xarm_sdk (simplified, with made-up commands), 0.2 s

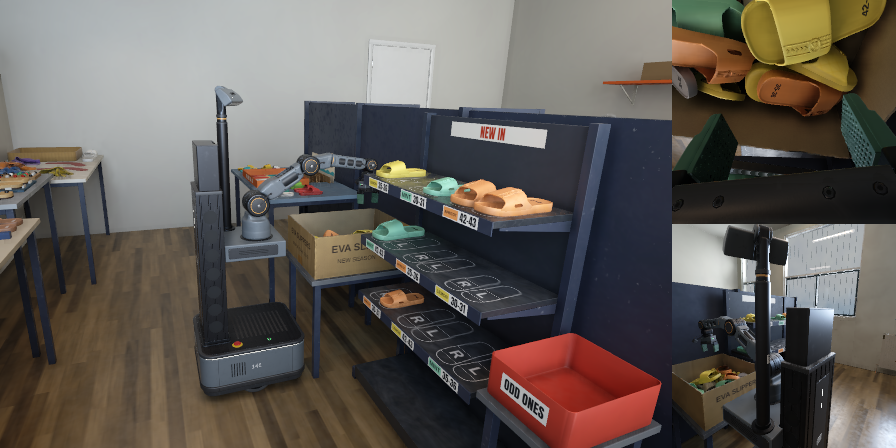R 652 0 866, -4 -11 -99, 94 33 -8, 94. Base. Camera -348 -2011 1375, 36 89 -27, 93 -37 3
arm.set_servo_cartesian([652.3, -0.4, 866.0, -175.6, 5.1, 109.5])
arm.set_gripper_position(850)
base.move(0.0, 0.0, 0.0)

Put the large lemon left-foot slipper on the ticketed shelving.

arm.set_servo_cartesian([666.3, 21.2, 806.3, -176.5, 2.6, 112.5])
